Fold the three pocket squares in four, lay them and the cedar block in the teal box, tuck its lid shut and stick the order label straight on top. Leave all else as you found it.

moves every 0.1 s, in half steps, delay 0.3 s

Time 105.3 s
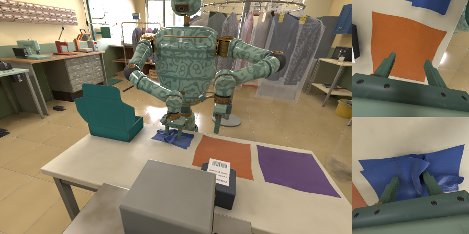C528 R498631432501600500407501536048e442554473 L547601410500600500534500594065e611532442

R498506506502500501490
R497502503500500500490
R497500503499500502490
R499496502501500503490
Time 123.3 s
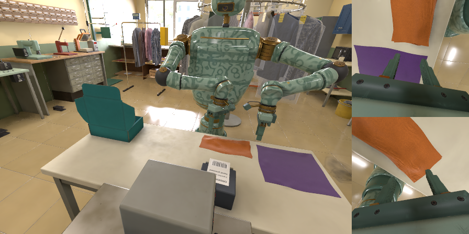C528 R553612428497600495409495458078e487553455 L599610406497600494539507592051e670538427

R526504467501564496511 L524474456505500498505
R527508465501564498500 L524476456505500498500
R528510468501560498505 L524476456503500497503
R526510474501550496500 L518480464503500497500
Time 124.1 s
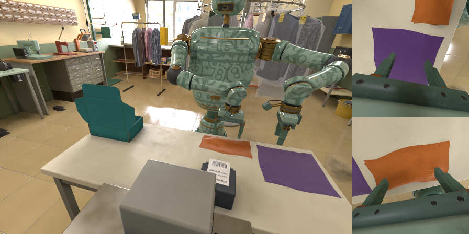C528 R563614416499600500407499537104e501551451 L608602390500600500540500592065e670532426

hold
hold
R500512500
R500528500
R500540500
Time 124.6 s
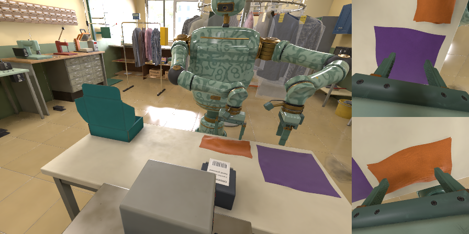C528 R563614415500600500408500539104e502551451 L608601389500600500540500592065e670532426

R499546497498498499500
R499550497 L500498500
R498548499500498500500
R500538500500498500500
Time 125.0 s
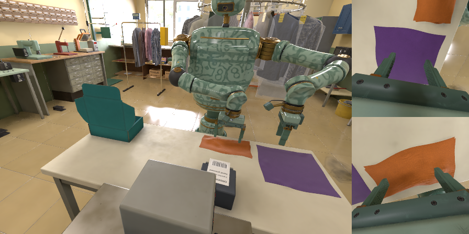C528 R563622415500600500408500539104e503555453 L608601389500600500540500592065e670532426

R500528500500498500483
R499514497
R494508498499500502490
R494508498499500502490
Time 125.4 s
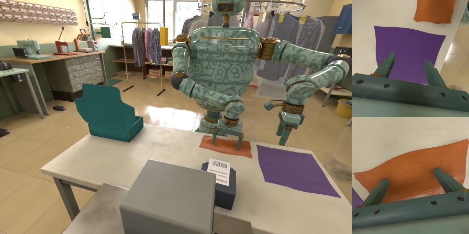C528 R564631414500600500407500537090e506559455 L608601389500600500539500592065e670532425

R496508500501500503490 L500500500
R497508503501500503490
R498508506501500503490
R498508506501502503490
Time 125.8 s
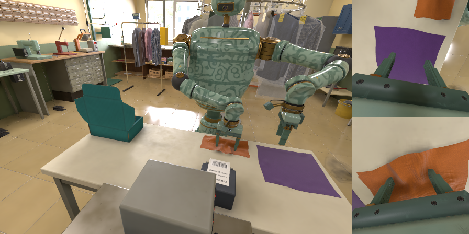C528 R563631414501600500407501537071e506559455 L608601389500600500539500592065e670532426

R498508506502502501490
R498508506502500501490
R498508506501500503490
R500508506501500503490
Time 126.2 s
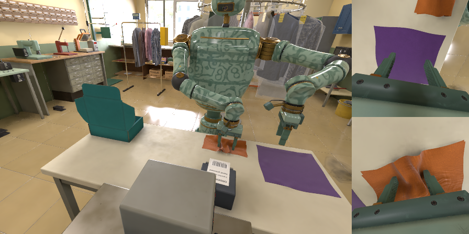C528 R564631414501600499407501538052e506560455 L608601389500600500540500592065e670532426

R500506506502500501490
R498504506502500501490
R497500503501500503490
R497498503499500502490
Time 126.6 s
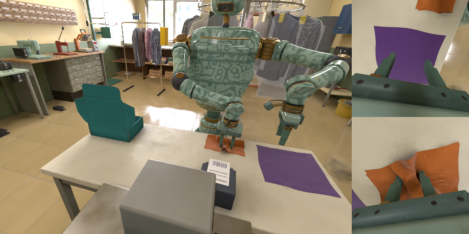C528 R564631415501600500407501537032e506560455 L608601389500600500540500592065e670532426

R499496502500500500490
R500486500500500500490
R500480500500500500493
R500484500500500500494
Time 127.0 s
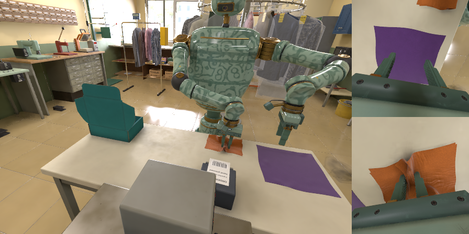C528 R563630415500600500407500537013e505559455 L608601389500600500540500592065e670532426

hold
hold
hold
R499474502
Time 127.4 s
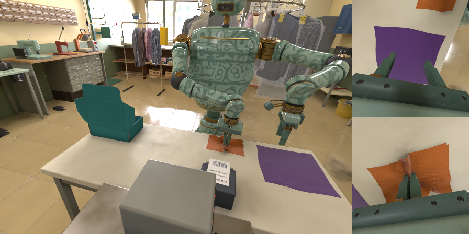C528 R563627415500600500407500537004e505558454 L608601389500600500540500592065e670532426

R499444502
R496420500
R488410502
R465416508502500501500
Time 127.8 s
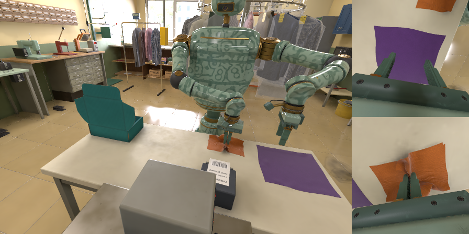C528 R563620415500600499407500537004e503555453 L608601389500600500540500592065e670532426

R438432516502498501500
R414458522
R402480524502496501500e409494529
R398492524
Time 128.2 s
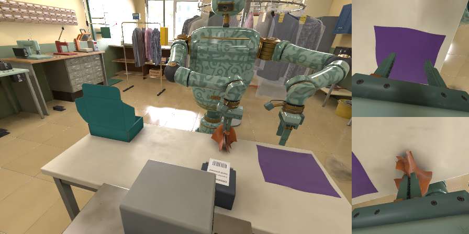C528 R556604417500600499407500537004e493545450 L608601389500600500539500592065e670532426

R398496524502496501500
R397498526
R397496526502496501500
R397496526
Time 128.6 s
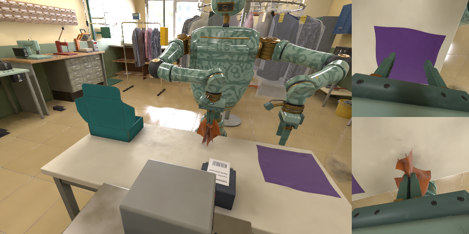C528 R535601422500600499406500534004e473544458 L608601389500600500540500592065e670532426

R398496524502496501500e427498564
R398496524e432500568
R399496527502498501500
R399496527502496501500
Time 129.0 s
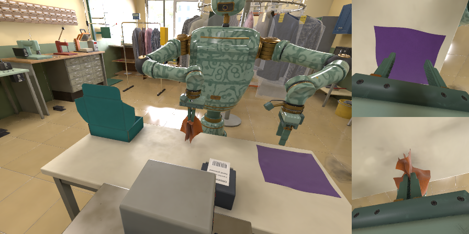C528 R511600428500600500405500531004e456543471 L608601389500600500539500592065e670532426

R400494525500496500500
R400494525
R398496524502498501500
R398496524502496501500
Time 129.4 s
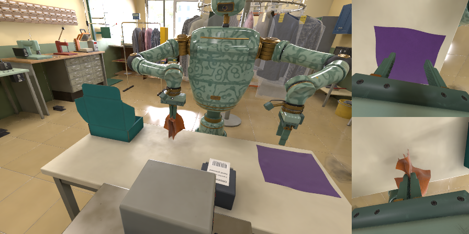C528 R489599433500600500404500529004e443541486 L608601389500600500540500592065e670532426

R402494524500496500500
R421496520
R445496515
R471498508501498503500
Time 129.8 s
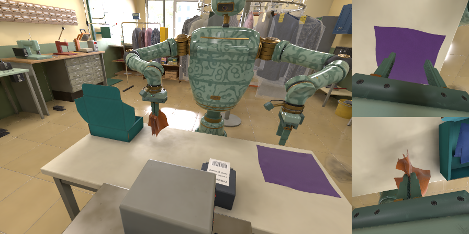C528 R468598438501600500404501527004e436537501 L608601389500600500540500592065e670532426

hold
hold
hold
hold
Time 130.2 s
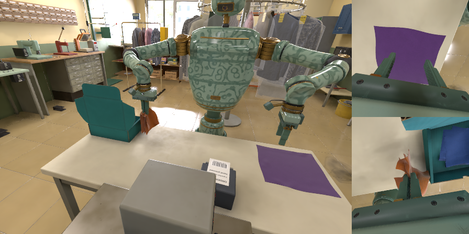C528 R462598440500600500403500526004e435536506 L608601389500600500539500592065e670532426

hold
hold
hold
hold
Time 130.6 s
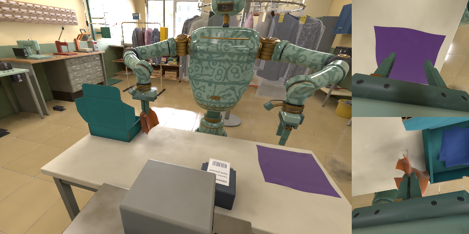C528 R462598440500600500403499526004e435536506 L608601389500600500540500592065e670532426

hold
R482508502
R464516505
R448524507
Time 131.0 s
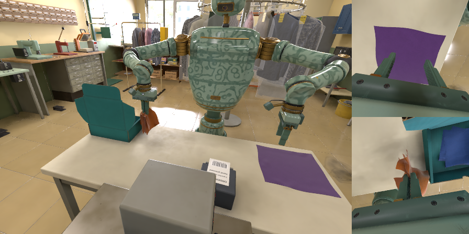C528 R462598440500600500403500526004e435536506 L608601389500600500540500592065e670532426

R437528507498500499500
R432528510499500497500
R431526511498500495500
R433528512497500490500
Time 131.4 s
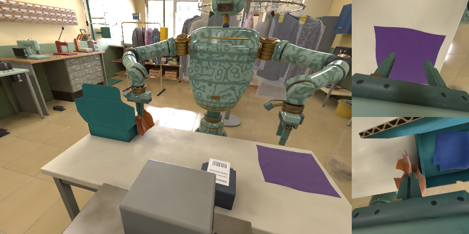C528 R450604441500600500403500526004e434537509 L608601389500600500540500592065e670532426

R437534514496500488500
R443540514495502485500
R447544514496500483500
R447544514494500483500
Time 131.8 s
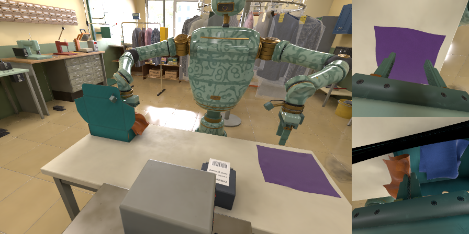C528 R438609443507600499404507526004e434538514 L608601389500600500539500592065e670532426

R445540513494500483500
R442536516495500481500
R444530517495500481500
R451522515496500488500
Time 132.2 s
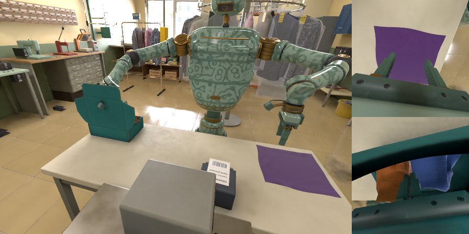C528 R425619446520598495406521525004e435541514 L608601389500600500540500592065e670532426

R463512511498500495518
R477502508
R486496503501500503500
R483488504503500510500
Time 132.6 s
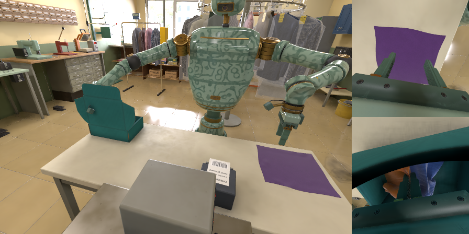C528 R415624449531595492408532525012e437546508 L608601389500600500540500592065e670532426

R479484505502500516500
R471486508505500521500
R468490509507500526500
R466496510509500532500
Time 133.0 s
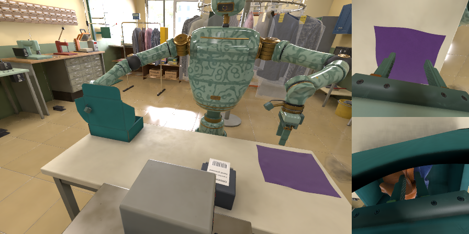C528 R410622450523597494406524525022e436545509 L608601389500600500540500592065e670532426

R469494507509500532500 L500500500
R488460504505500521500 L493502502
R507426498 L486506503500498500500
R512442498 L488504502
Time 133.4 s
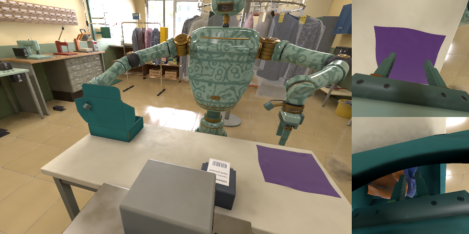C528 R404620452502600500403502526022e435542511 L608601389500600500539500592065e670532426

R506478500
hold
hold
hold
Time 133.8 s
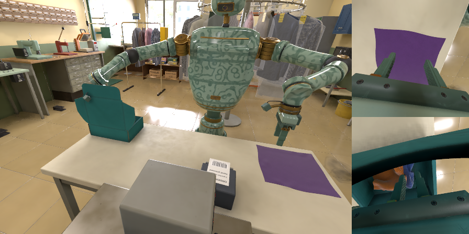C528 R406610451500600500403500526022e434537515 L606602389500600500539500592065e668532425

hold
hold
R501498498 L502498501
hold
hold
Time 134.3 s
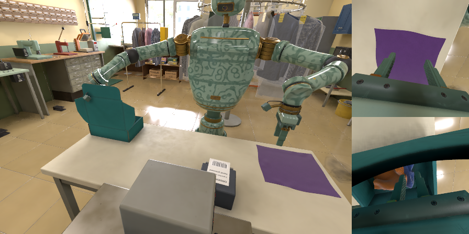C528 R406610451500600500403500526022e434537515 L606602389500600500539500592065e668532425

R502500501
hold
R518486498502496501503 L495502502
R546462492500488500500 L487504501
R572456486500480500503 L482506502
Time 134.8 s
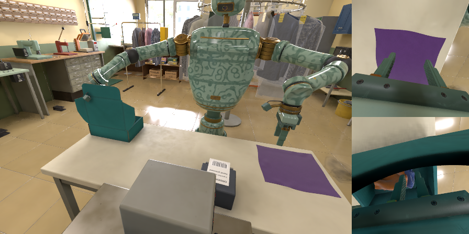C528 R406610451500600500403500526024e434537515 L606602389500600500539500592065e669532425

R590474484500472500500 L481508503
R600492481500468500504 L481508503
R604498483501466498500 L480508503500498500500
R604498483501468498503 L480508503
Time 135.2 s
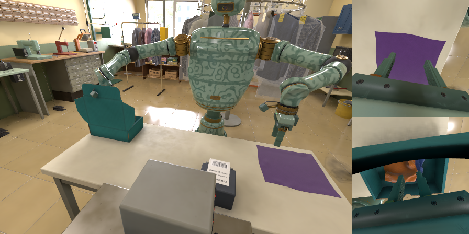C528 R423604448499600500400499509032e433535518 L602604390500600500539500592065e666533423

R604496483501468498500e503504475 L480508503
R602496480501466498504 L482508502
R602496480501468498500 L481508503
R601500480500468500504 L481508503
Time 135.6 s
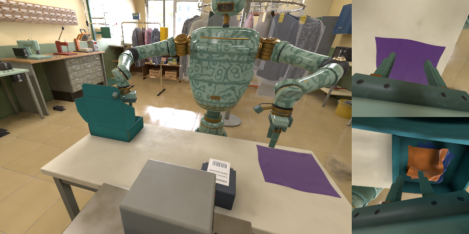C528 R442603444499600500401499488035e433536515 L598605390500600500538500593065e662535421

R600504475500468500500 L480508503500498500500
R599506468501468498503 L480508503
R596508463501468498500 L480508501
R595512460500468500504 L480506501
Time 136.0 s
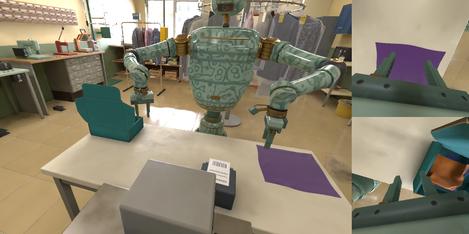C528 R464603440499600500407499464043e436540505 L594607391500600500537500593065e659536420

R593514460498468499500 L481506503
R593512460498468499503 L481508503
R595512462500468500500 L481508503
R595510460500468500504 L481508503500498500500
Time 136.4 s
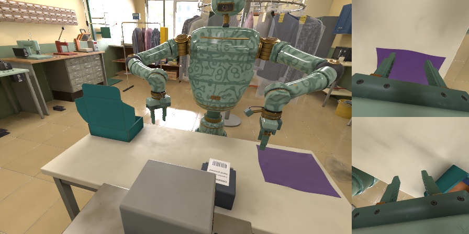C528 R484606431500600500418500443050e443545489 L589609391500600500537500593065e655537419

R593510460498468499500 L480508503
R593512461498468499503 L480508503
R595512462500468500500 L480506503
R595512460500468500504 L481506503
